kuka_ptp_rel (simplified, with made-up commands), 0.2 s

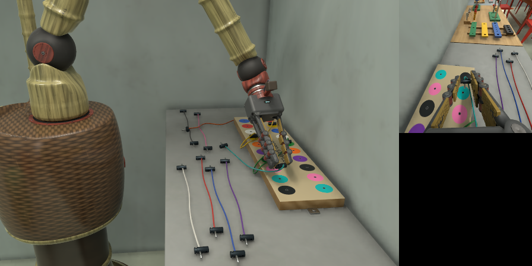R joints 21 26 34 89 -76 49 -41, 535 -410 94, -10 -75 -65, -99 13 0, 28. Torso joints 204. Base. Camera 55 -1056 475, 35 86 -37, 93 -37 0

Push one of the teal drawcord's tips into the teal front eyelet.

PTP_REL {A1 0.26, A2 1.51, A3 0.23, A4 -1.24, A5 -0.67, A6 -0.23, A7 0.66}
GRIP(27.0)
